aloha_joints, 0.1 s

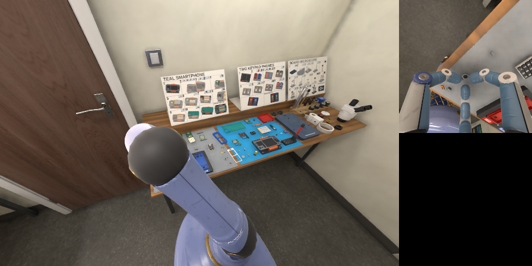R joints -59 27 -34 113 20 47 88, 419 212 15, 0 -1 -100, 27 -96 0, 17, tips 0 -16 132, 14 8 133, -14 8 133. Torso joints 381. Base. Camera 18 125 647, 68 -23 -69, -32 -95 0
[-1.026, 0.472, -0.598, 1.965, 0.354, 0.815, 1.532, 0.12, 0.000, -0.016, 0.132, 0.014, 0.008, 0.133, -0.014, 0.008, 0.133, 0.381, 0.000, 0.000, 0.000]

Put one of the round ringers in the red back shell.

[-1.010, 0.495, -0.579, 1.981, 0.377, 0.775, 1.513, 0.12, 0.000, -0.016, 0.132, 0.015, 0.008, 0.133, -0.015, 0.008, 0.133, 0.381, 0.000, 0.000, 0.000]
